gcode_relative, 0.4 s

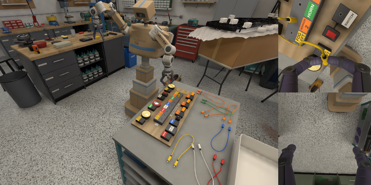R 430 -292 1222, 2 0 -100, 0 100 0, 126, tips 0 -74 146, 0 74 147. L 368 487 949, -11 7 -99, 54 -83 -12, 8, tips 0 13 130, 0 -11 130. Base. Camera 1256 840 1551, -64 -48 -60, -60 80 0

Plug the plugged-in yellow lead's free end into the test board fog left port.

T2 G91 G1 X-5.7 Y2.5 Z34.2 A11.1 B1.9 C21.2 S0.0
